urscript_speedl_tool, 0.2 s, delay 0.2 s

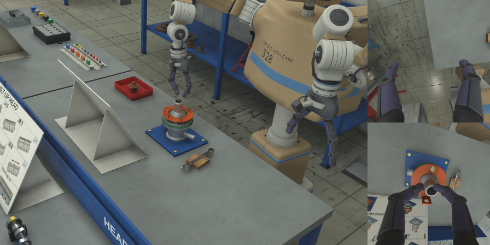R 37 766 1429, 11 99 -8, 73 -14 -67, 19, tips 0 -18 146, 0 17 147. L 349 579 851, 0 100 0, -50 0 87, 126, tips 0 75 146, 0 -74 147. Base. Camera 961, 3 53 85, 100 -6 0

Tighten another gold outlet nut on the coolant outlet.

speedl(in_tool([-0.024, -0.051, -0.003, -0.20, -0.07, -1.64]), a=5) # right
rq_move(217) # right
set_thumb([0.000, 0.000, 0.000]) # right
set_index([0.000, 0.000, 0.000]) # right
speedl(in_tool([0.000, 0.000, 0.000, 0.00, 0.00, 0.00]), a=5) # left
rq_move(0) # left
set_thumb([0.000, 0.000, 0.000]) # left
set_index([0.000, 0.000, 0.000]) # left
set_base([0.000, 0.000, 0.00])
